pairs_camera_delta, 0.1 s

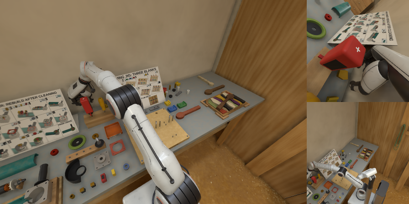R -490 2 853, -4 50 86, -93 31 -22, 34, tips 21 28 176, 22 105 178, 9 61 106, -14 57 94, -30 55 85. Base. Camera 671, 0 -75 -66

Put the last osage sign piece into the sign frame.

position x=-1 y=+11 z=+10 rotation rx=+0.2 ry=-0.2 rz=+0.2 grip=+1 thumb thumb_x=+0 thumb_y=+0 thumb_z=+0 index index_x=+0 index_y=+0 index_z=+0 middle middle_x=+0 middle_y=+0 middle_z=+0 ring ring_x=+0 ring_y=+0 ring_z=+0 little little_x=+0 little_y=+1 little_z=-1 | base forward=+0 left=+0 turn_left=+0.0
